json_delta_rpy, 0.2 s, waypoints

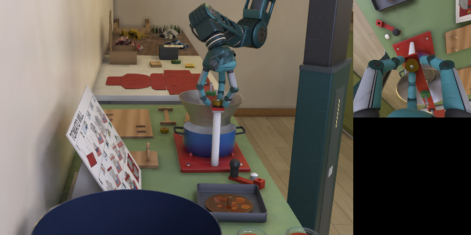R 74 403 976, 0 0 -100, 97 -23 0, 40, tips 0 -28 153, 25 14 152, -25 14 152. Base. Camera -558 1666 1356, 50 -82 -30, -85 -53 2

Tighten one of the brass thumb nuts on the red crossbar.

{"arm": {"position": {"x": 0.0, "y": 0.2, "z": 0.9}, "rotation": {"roll": 0.0, "pitch": 0.0, "yaw": 11.0}, "thumb": {"thumb_x": 0.0, "thumb_y": 0.1, "thumb_z": 0.0}, "index": {"index_x": 0.3, "index_y": 0.3, "index_z": 0.1}, "middle": {"middle_x": 0.1, "middle_y": -0.2, "middle_z": 0.0}}}
